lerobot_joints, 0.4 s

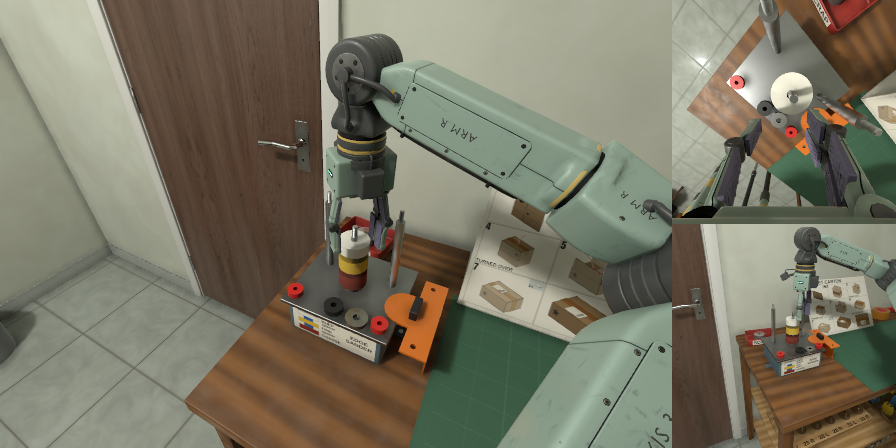R joints 36 110 -65 104 -63 107 37, 625 151 230, 0 0 -100, 63 -77 0, 57. Torso joints 618. Base. Head 22 35. Camera 238 33 544, 76 30 -58, 37 -93 0
{"j1.pos": 36.4, "j2.pos": 110.2, "j3.pos": -65.4, "j4.pos": 104.2, "j5.pos": -63.4, "j6.pos": 107.0, "j7.pos": 37.1, "grip.pos": 47, "t1.pos": 617.5, "forward.pos": 0.0, "left.pos": 0.0, "turn_left.pos": 0.0, "pan.pos": 21.7, "tilt.pos": 35.4}

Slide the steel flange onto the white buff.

{"j1.pos": 42.3, "j2.pos": 105.6, "j3.pos": -66.6, "j4.pos": 117.8, "j5.pos": -64.8, "j6.pos": 102.4, "j7.pos": 19.8, "grip.pos": 45, "t1.pos": 618.5, "forward.pos": -0.1, "left.pos": 0.0, "turn_left.pos": 0.0, "pan.pos": 21.6, "tilt.pos": 35.4}
